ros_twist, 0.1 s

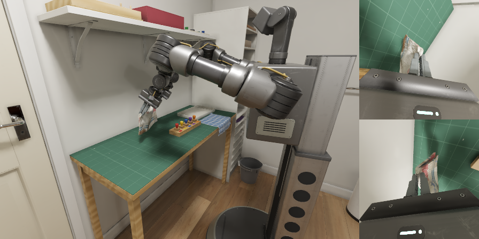R 701 -155 974, 54 8 -84, -83 -12 -55, 8. L 668 52 975, 55 8 -83, 82 12 56, 5. Base. Camera 158 826 1263, 33 -88 -34, -94 -35 0

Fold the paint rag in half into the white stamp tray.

right_twist: {linear: {x: 0.071, y: -0.144, z: 0.020}, angular: {x: 0.01, y: -0.11, z: 0.25}}
right_gripper: {position: 0.007}
left_twist: {linear: {x: 0.017, y: -0.147, z: 0.022}, angular: {x: 0.00, y: -0.06, z: 0.25}}
left_gripper: {position: 0.006}
cmd_vel: {linear: {x: 0.000, y: 0.000}, angular: {z: 0.00}}
